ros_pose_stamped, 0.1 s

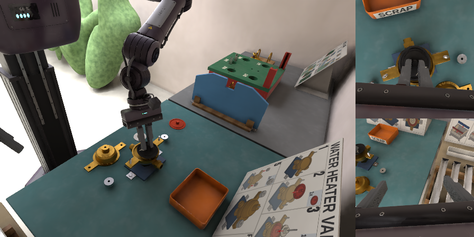R 385 -270 194, 74 30 -60, 42 -91 5, 110. L 495 55 91, 36 -14 -92, -36 -93 0, 12. Base. Camera 799 -279 548, -42 68 -61, 80 59 11
right_pose: {position: {x: 0.3852, y: -0.2701, z: 0.1936}, orientation: {x: -0.872, y: -0.204, z: -0.439, w: 0.071}}
right_gripper: {position: 0.1100}
left_pose: {position: {x: 0.4947, y: 0.0549, z: 0.0913}, orientation: {x: 0.963, y: -0.180, z: 0.195, w: 0.038}}
left_gripper: {position: 0.0121}
base: {forward: 0.0000, left: 0.0000, turn_left: 0.000}

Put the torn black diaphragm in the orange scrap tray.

right_pose: {position: {x: 0.3852, y: -0.2703, z: 0.1936}, orientation: {x: -0.872, y: -0.204, z: -0.439, w: 0.071}}
left_pose: {position: {x: 0.5300, y: 0.0568, z: 0.1013}, orientation: {x: 0.967, y: -0.160, z: 0.195, w: 0.032}}
left_gripper: {position: 0.0107}
